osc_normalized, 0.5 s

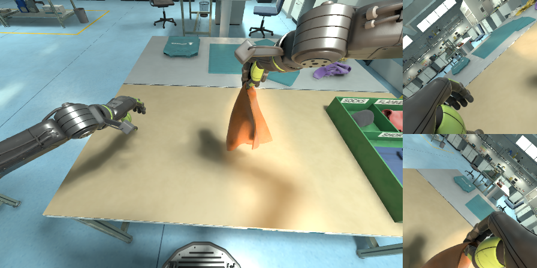R 494 -125 1172, 19 4 -98, 96 19 20, 0, tips 16 48 121, 20 58 126, 4 54 124, -13 50 122, -27 53 109. L 519 223 1018, 33 -8 -94, -91 24 -34, 50, tips 15 -15 125, 21 -79 125, 4 -80 126, -13 -80 121, -27 -82 109. Base. Head 0 50. Camera 99 1 1439, 64 0 -77, 0 -100 0

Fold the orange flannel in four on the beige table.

[0.002, -0.010, -0.002, 0.000, 0.000, 0.000, 1.00, 0.000, 0.000, 0.000, 0.000, 0.000, 0.000, 0.000, 0.000, 0.000, 0.000, 0.000, 0.000, 0.000, 0.000, 0.000, 0.002, -0.009, 0.001, 0.000, 0.000, 0.000, -0.04, 0.000, 0.000, 0.000, 0.000, 0.000, 0.000, 0.000, 0.000, 0.000, 0.000, 0.000, 0.000, 0.000, 0.000, 0.000, -0.047, -0.838, -0.054, 0.000, 0.000]
